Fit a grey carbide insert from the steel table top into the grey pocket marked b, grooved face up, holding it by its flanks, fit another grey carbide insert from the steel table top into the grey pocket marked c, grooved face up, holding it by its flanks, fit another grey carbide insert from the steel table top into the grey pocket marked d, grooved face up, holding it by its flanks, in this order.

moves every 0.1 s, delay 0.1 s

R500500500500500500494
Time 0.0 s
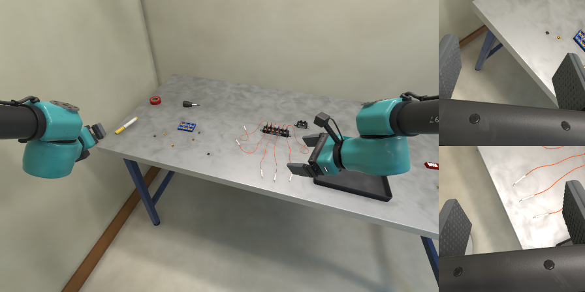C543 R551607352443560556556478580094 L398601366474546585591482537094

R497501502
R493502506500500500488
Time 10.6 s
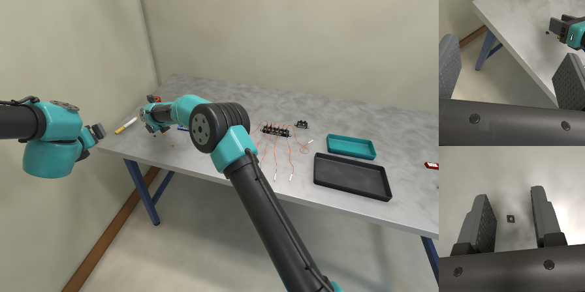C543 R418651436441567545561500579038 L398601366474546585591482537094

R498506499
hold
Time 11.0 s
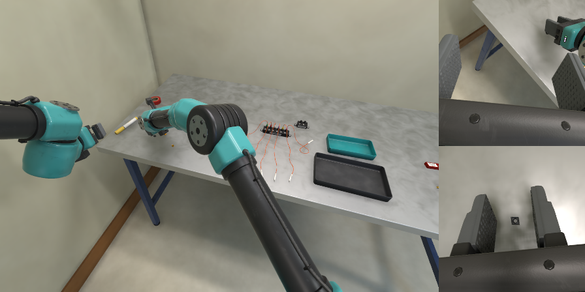C543 R418652435441567546561500579038 L398601366474546585591482537094

hold
hold
R500505499500500500497
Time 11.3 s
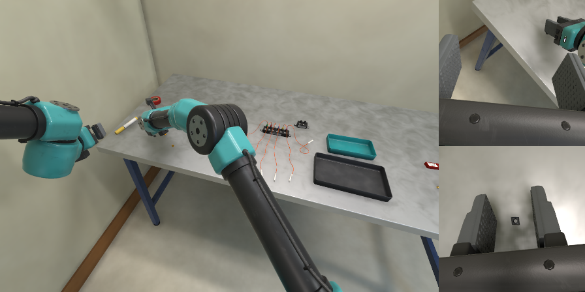C543 R418652435441567546561500579038 L398601366474546585591482537094

R500509498500499500496
R501510499
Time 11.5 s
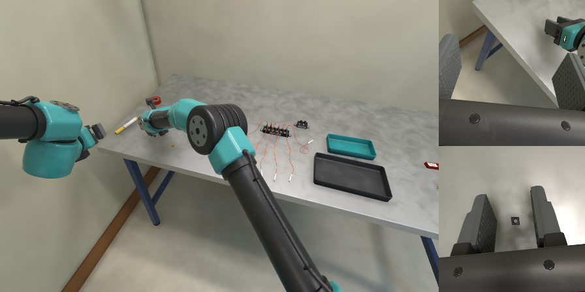C543 R418653435441567546561500579034 L398601366474546585591482537094

R501509499500499500497
R500506500
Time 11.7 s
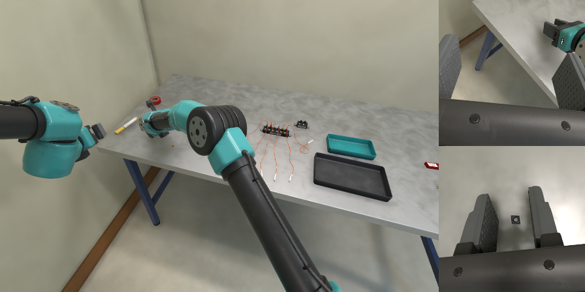C543 R418656435441567545561500580031 L398601366474546585591482537094

R500504500500500500497
R500502500
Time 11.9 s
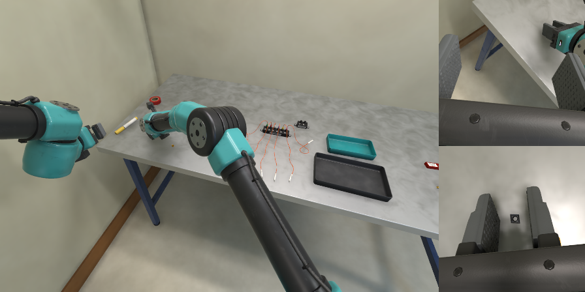C543 R418657435441567545560500580028 L398601366474546585591482537094

R500501500499500500497
hold
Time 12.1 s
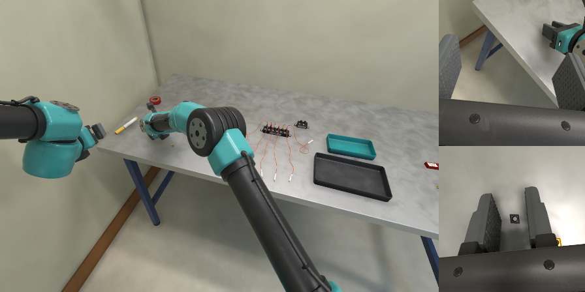C543 R418657435441567545560500580025 L398601366474546585591482537094

R500500500500500500497
hold
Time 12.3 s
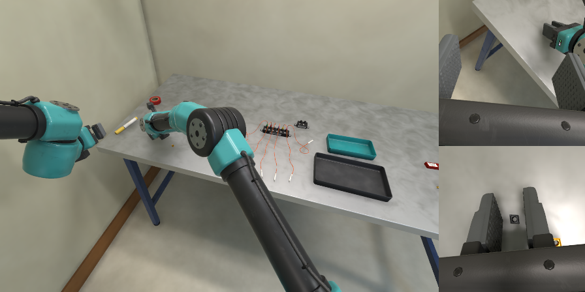C543 R418657435441567545560500580022 L398601366474546585591482537094

R500500500500500500497
hold
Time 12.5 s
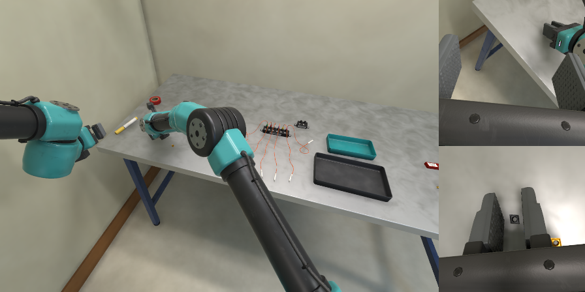C543 R418657435441567545560500580019 L398601366474546585591482537094

R500500500500500500497
hold
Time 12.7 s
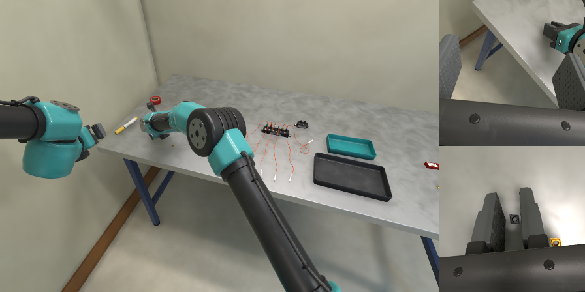C543 R418657435441567545560500580016 L398601366474546585591482537094

R500500500500500500497
hold
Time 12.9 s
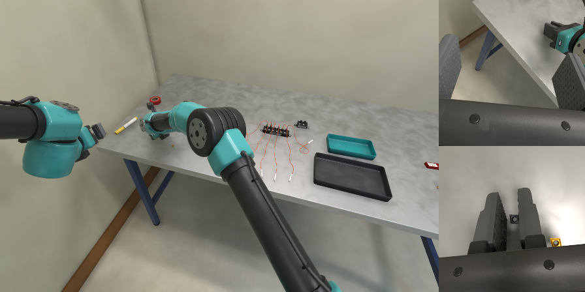C543 R418657435441567545560500580013 L398601366474546585591482537094

R500500500500500500497
hold
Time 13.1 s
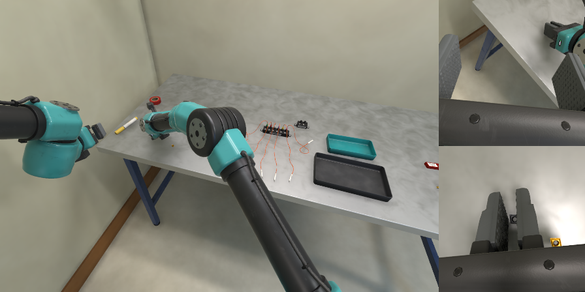C543 R418657435441567545560500580010 L398601366474546585591482537094

R500500500500500500497
hold
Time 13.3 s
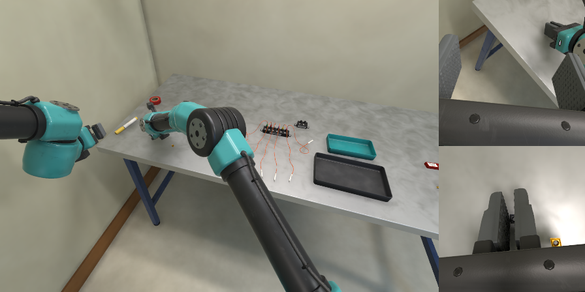C543 R418657435441567545560500580009 L398601366474546585591482537094

hold
hold
R501494500
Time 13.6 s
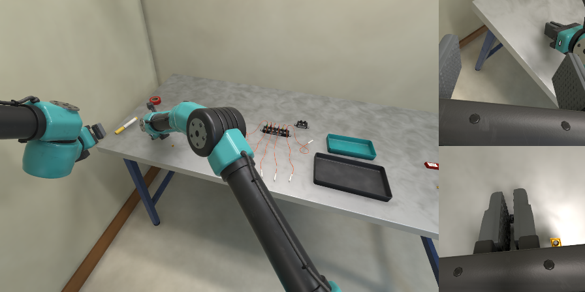C543 R418657435441567545560500580009 L398601366474546585591482537094

R503487501501501501500
R509480502503502503500
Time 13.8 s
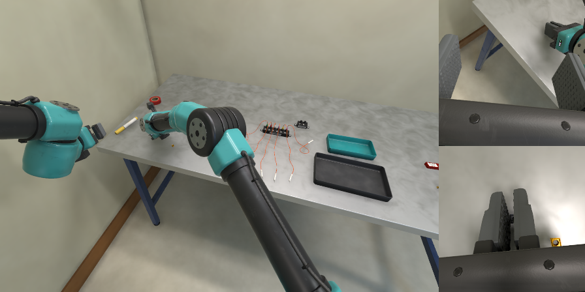C543 R418655435441567545560500580009 L398601366474546585591482537094

R516478504504504506500
R527477507506507508500
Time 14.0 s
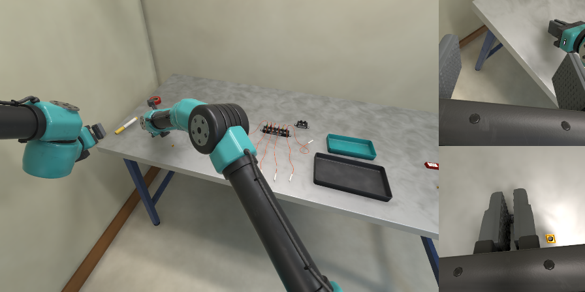C543 R421651435440564548562500578009 L398601366474546585591482537094

R536480510508509508500
R538486510509512507500
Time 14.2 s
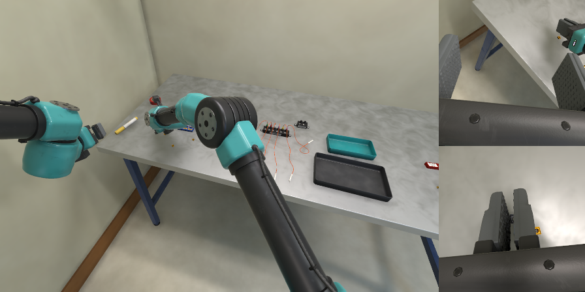C543 R427646437439557555567500574009 L398601366474546585591482537094

R536492509508514506500
R530496508506515505500
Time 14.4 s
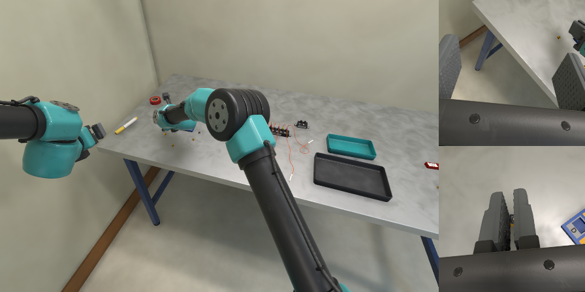C543 R436643439442549565574499567009 L398601366475546585591482537094

R525498507505516504500
R522500507503517502500
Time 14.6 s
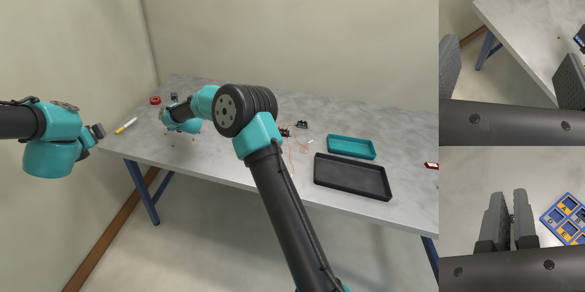C543 R443642442450543575583499555009 L398601366474546585591482537094

R520501506501517500500
R518502505499517499500
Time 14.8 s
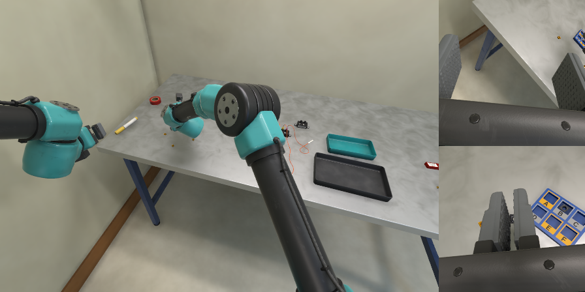C543 R448642443461542582590499544009 L398601366474546585591482537094

R516503505498517499500
R515503505496517499500
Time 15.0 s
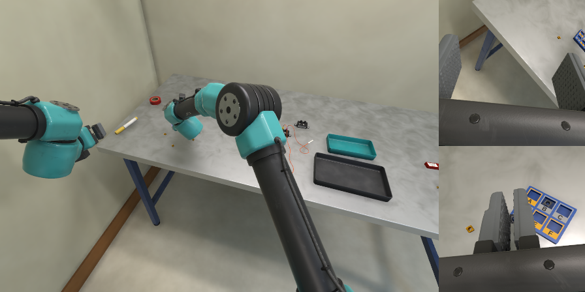C543 R451643444469543585594499535009 L398601366474546585591482537094

R514503505495516499500
R514503505493515499500
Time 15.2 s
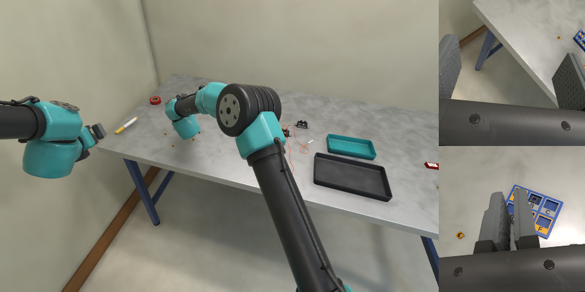C543 R455643445483547587598499520009 L398601366474546585591482537094

R514505505491515499500
R513505505490513500500
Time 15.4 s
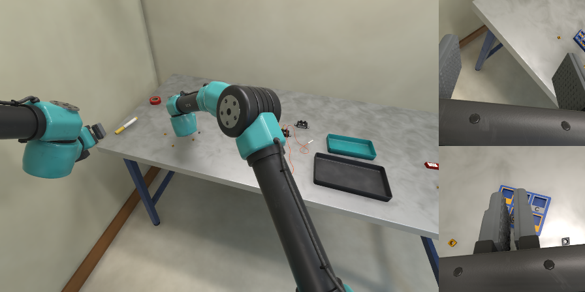C543 R458644446494553585600499508009 L398601366474546585591482537094

R510506504490511501500
R507505503491509501500
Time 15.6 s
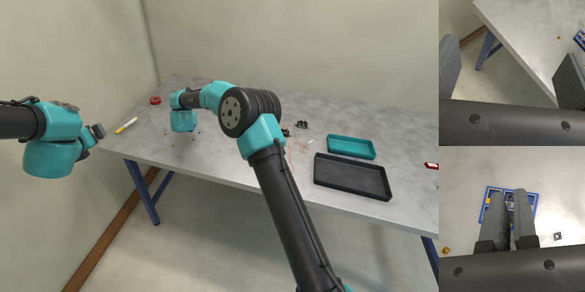C543 R460645447499558582600499502009 L398601366474546585591482537094

R506506502492506501500
R504505502494504501500
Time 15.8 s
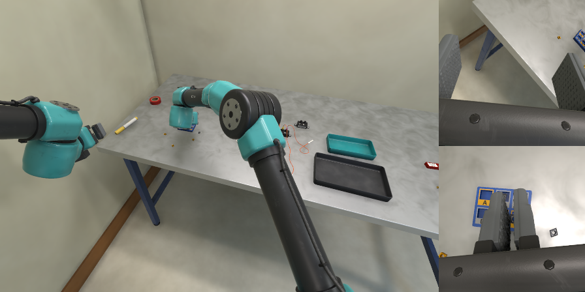C543 R462647448504564577600500494009 L398601366474546585591482537094

R502504501496502500500
R501502500498501500500
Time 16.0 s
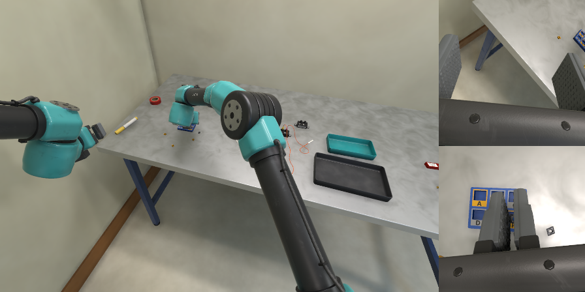C543 R462648448506566575600500493009 L398601366474546585591482537094

R501501501
hold
